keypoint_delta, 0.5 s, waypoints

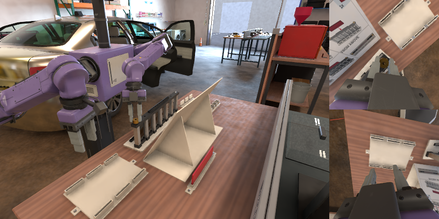R -240 330 439, 1 100 0, 25 0 97, 48. L -126 378 665, 2 94 -35, -100 0 -6, 24. Base. Camera 537, 0 45 89, 100 1 0

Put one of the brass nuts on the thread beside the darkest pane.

R500500501 L500490504475500498525500502
